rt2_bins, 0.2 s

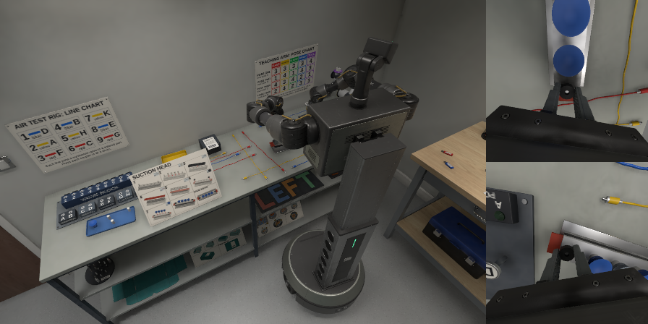R 569 -124 76, 0 0 -100, -50 86 0, 25. L 574 132 77, 0 0 -100, -98 21 0, 25. Base. Camera -737 677 1248, 70 -17 -69, -29 -95 -7

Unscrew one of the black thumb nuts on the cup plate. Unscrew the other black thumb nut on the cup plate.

0 128 128 128 128 128 213 204 128 128 128 128 128 213 204 128 128 128
